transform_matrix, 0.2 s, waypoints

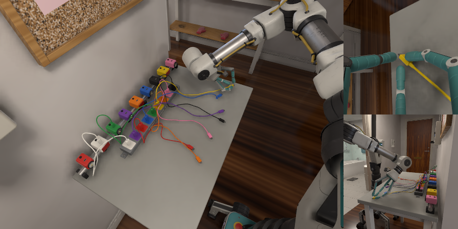R 373 -548 22, -50 -53 -68, 48 49 -73, 16, tips 0 -14 199, 13 7 199, -13 7 199. Base. Camera 277 201 681, 32 -53 -79, -88 -47 -4
matrix: -0.721 0.477 -0.503 0.373 0.693 0.490 -0.529 -0.548 -0.006 -0.730 -0.684 0.022; gripper: 0.016; thumb: 0.000 -0.014 0.199; index: 0.013 0.007 0.199; middle: -0.013 0.007 0.199
base: 0.000 0.000 0.000

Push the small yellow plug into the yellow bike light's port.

matrix: -0.720 0.504 -0.478 0.370 0.692 0.462 -0.554 -0.546 -0.058 -0.730 -0.681 0.029; gripper: 0.009; thumb: 0.000 -0.012 0.199; index: 0.009 0.005 0.199; middle: -0.010 0.006 0.199
base: 0.000 0.001 0.000
